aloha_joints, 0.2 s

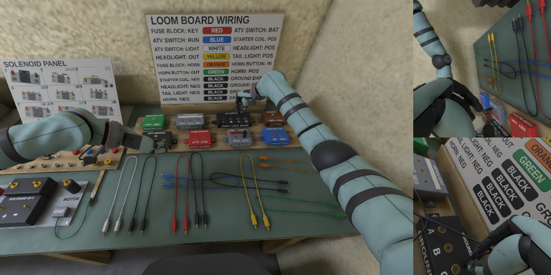R joints 63 28 -22 54 74 -76 8, 684 -179 92, 2 5 -100, 87 50 4, 0, tips 12 30 105, 15 48 106, 6 37 54. L joints 56 75 -54 125 108 -39 -67, 441 119 167, 64 -30 -71, 42 91 0, 12, tips 14 -22 91, 14 -57 92, 6 -36 62. Torso joints 278. Base. Head -3 43. Camera 123 -4 544, 67 -4 -74, -5 -100 1
[0.985, 1.301, -0.937, 2.182, 1.886, -0.683, -1.165, 0.15, 0.014, -0.022, 0.091, 0.014, -0.057, 0.092, 0.006, -0.036, 0.062, 1.092, 0.486, -0.386, 0.940, 1.294, -1.320, 0.142, 0.00, 0.012, 0.030, 0.105, 0.015, 0.048, 0.106, 0.006, 0.037, 0.054, 0.278, 0.000, 0.000, 0.000, -0.052, 0.748]

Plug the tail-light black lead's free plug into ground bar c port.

[0.985, 1.301, -0.937, 2.183, 1.885, -0.683, -1.164, 0.15, 0.014, -0.021, 0.090, 0.014, -0.058, 0.092, 0.006, -0.036, 0.062, 1.082, 0.487, -0.387, 0.948, 1.291, -1.315, 0.139, 0.00, 0.014, 0.043, 0.100, 0.015, 0.034, 0.101, 0.006, 0.037, 0.054, 0.278, 0.000, 0.000, 0.000, -0.052, 0.748]
